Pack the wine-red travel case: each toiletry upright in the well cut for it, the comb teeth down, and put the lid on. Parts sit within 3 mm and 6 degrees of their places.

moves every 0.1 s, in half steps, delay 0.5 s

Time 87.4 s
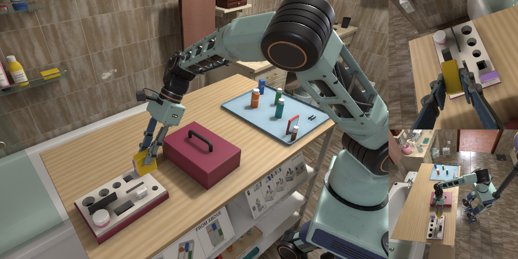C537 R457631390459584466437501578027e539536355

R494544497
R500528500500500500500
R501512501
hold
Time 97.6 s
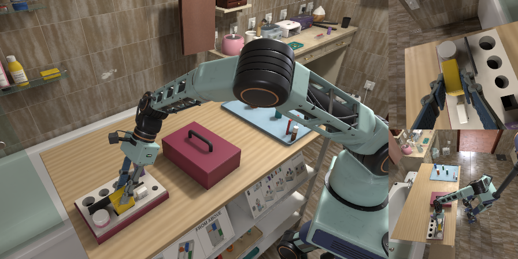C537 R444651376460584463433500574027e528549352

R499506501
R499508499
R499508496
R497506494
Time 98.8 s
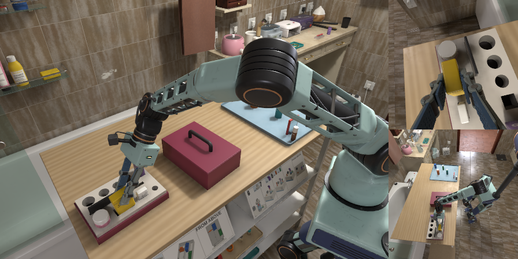C537 R443651375460585466434499575027e529548350

R500508500
R500510500499502499500
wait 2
R503510500500502500500
R501510499
R500508500499500499500
R499508501
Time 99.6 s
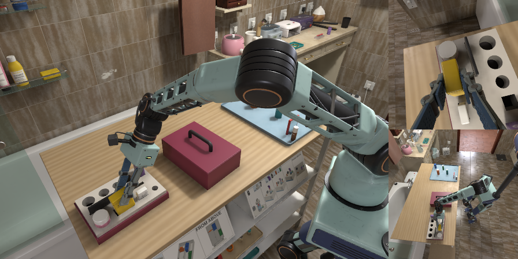C537 R443652375460585466434499575027e529549350

hold
R499508501
R497508503
R497508506
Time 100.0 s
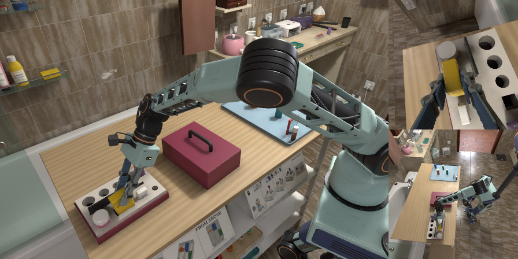C537 R443652375459585466435499576027e529548350

R496508507
R496506510
R497506511
R497508514
R496506516
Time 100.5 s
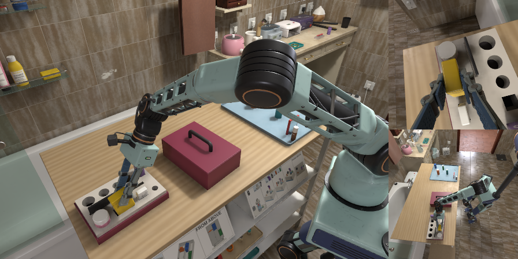C537 R443652375460585465434500576027e529549350

R497506517
R500506520
R499506513504502501500
R499506507504500501500
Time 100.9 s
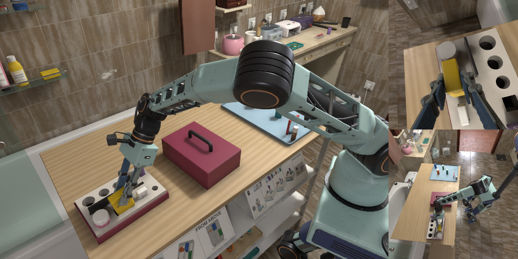C537 R443652375461585464434501575027e528549351

R499506504504498501500
R499506504503496500500
R499506504
R500506506501500501500
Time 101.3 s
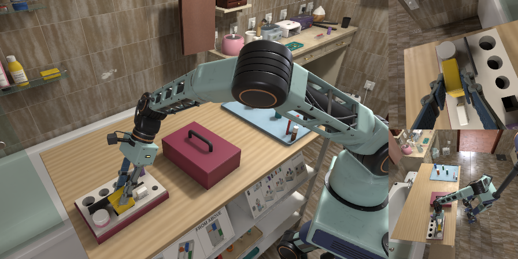C537 R443652376460584463433501575027e528550352

R501506507
R501508510
R503508511
R506506511
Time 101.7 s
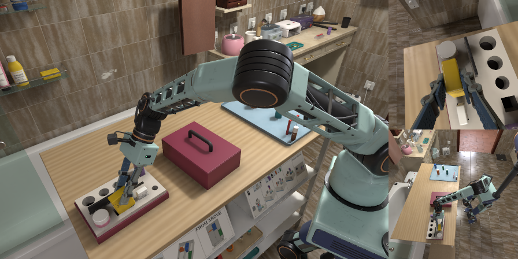C537 R443652376462585464432501573027e528550352

R507508513
R507508513
R504508510
R504508507
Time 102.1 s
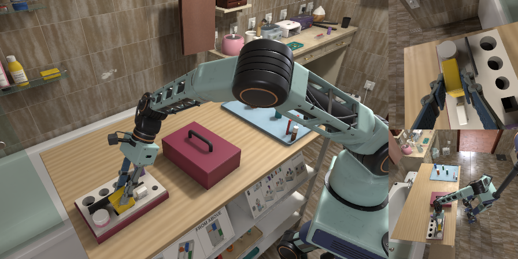C537 R443652376461584463432500573027e528549352

R506508506
R507508504
R507508501
R506508497
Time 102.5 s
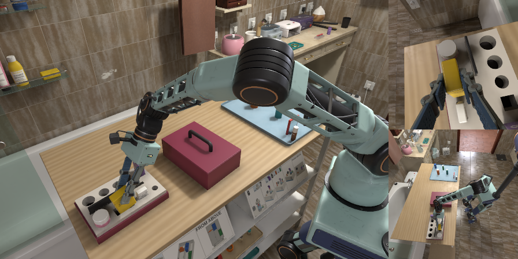C537 R444652377460584463432500573027e528549353

R504508496
R503508492
R501508490
R503508489
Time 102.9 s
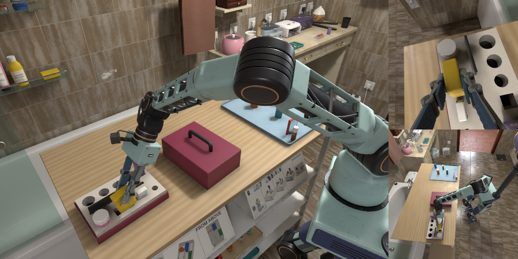C537 R444652377460584464432499573027e529548352

R501508484
R500508483
R500508483
R503508489496500499500
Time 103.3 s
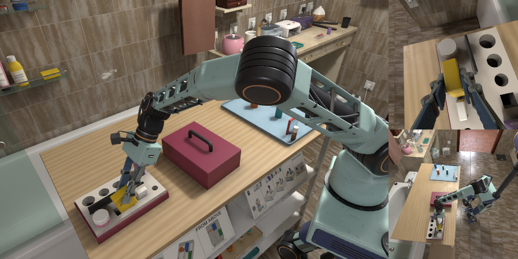C537 R444652377460585465433498574027e529548351

R503508494
hold
R501510496497502497500
R501512496
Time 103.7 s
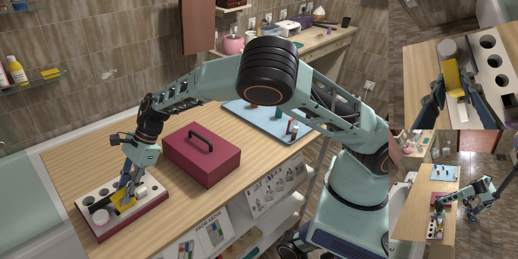C537 R444652376460585466433498574027e530548350

hold
R501512499
R500500500500500500500
hold
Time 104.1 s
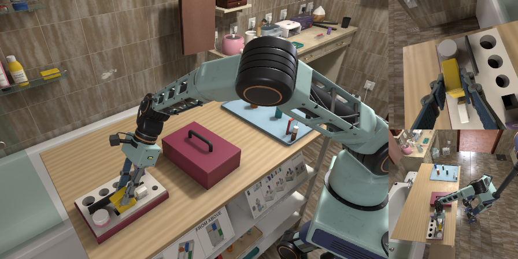C537 R444652376460585465433498574027e529548351

hold
hold
hold
R500496500496500504500
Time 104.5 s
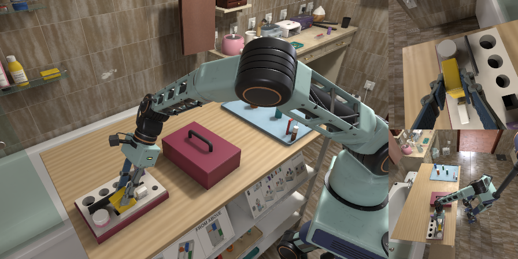C537 R444652376459585466434499575027e529548351

R501492501492500509500
R501488501486500514500
R501488501483498517500
R500492503482498518500
R500496503483500517500
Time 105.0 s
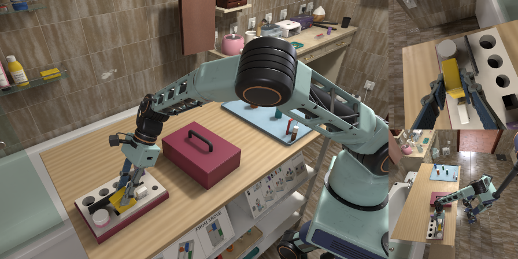C537 R444652376459584465434499575027e529548351

R501498501490500510500
hold
hold
hold
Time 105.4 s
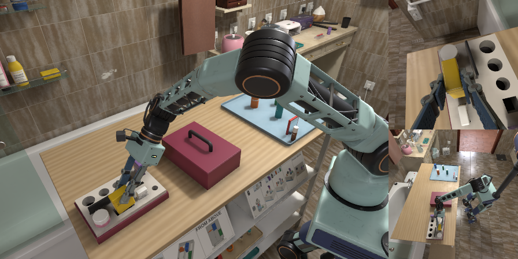C537 R444650376451575457433499574027e530546358

hold
R501502501
R501506501
R501508501
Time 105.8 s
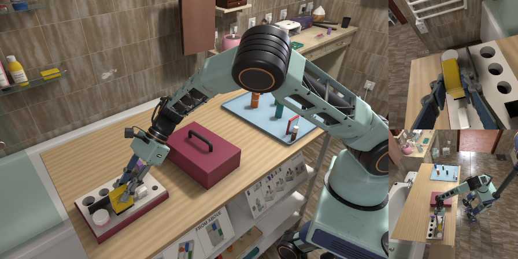C537 R444650376446569452433499574027e529546361

R501510501
R500510500
R500510500
R500510500
R500510500
R500510500
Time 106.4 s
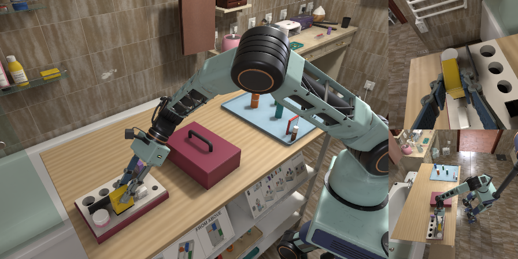C537 R444651377446569452433500574027e529547361

R500510500
R500510500
R500510500
R500510500
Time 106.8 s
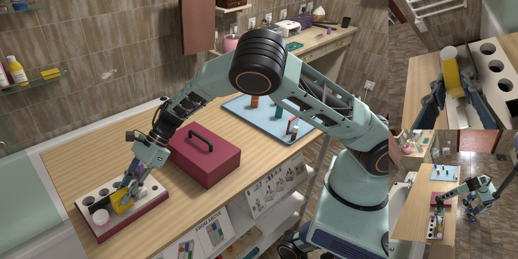C537 R444654377446569452433500574027e528549361

R500510500
R500510500
R500510500
R501510501
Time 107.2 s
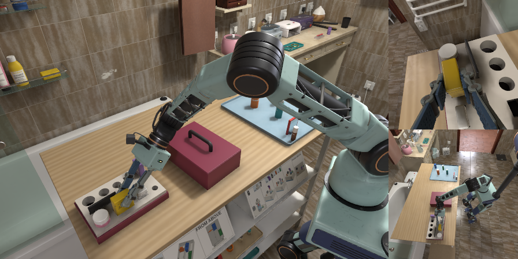C537 R444656377446569452433500574027e527550362

R501510501
hold
hold
R500504500500500500510
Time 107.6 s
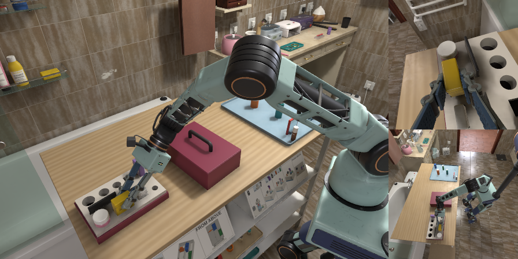C537 R444659377446569452433500574027e526551362

R500504500500500500507
R500502500
hold
R500494500
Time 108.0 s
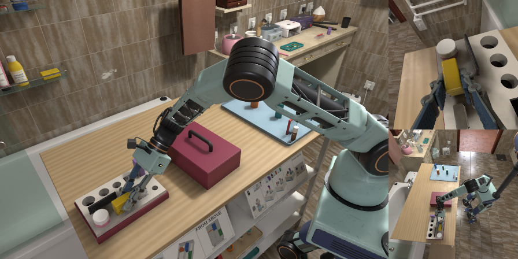C537 R444659377446569452433499574027e525552362

R500466500
R500436500e523466489
R500422500e530460487
R500424503e530460493
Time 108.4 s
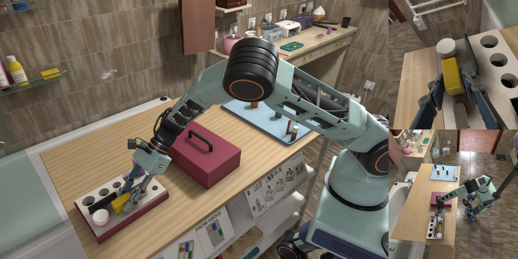C537 R444660377446569452433499574034e525552362

R496442524499508501500e523470503
R492462548499516504500e513482510
R490468575499524504500
R496464589500530503500
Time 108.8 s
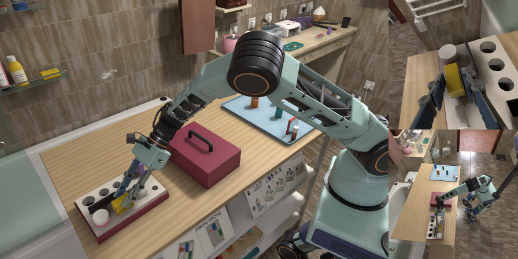C537 R444648377446569452433499574034e530546360

R511462596499534499500
R527468592497536492500
R536474586497536489500
R537476585497534489500e518482501
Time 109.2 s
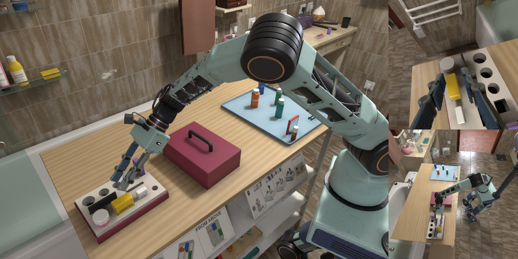C537 R443638386440568458442499581034e534540362

R541482583497534489500e516488501
R544484581497534489500e516486501
R548486579497536489500e516486501
R551488576497536489500e513488501
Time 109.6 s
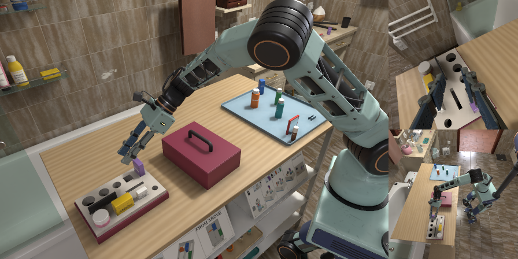C537 R447631404434569472462501593034e539535365

R551492573496534490500e513490501
R554492571496534490500e510492501
R557494571497536492500e508494500
R558496566497536492500e506494497
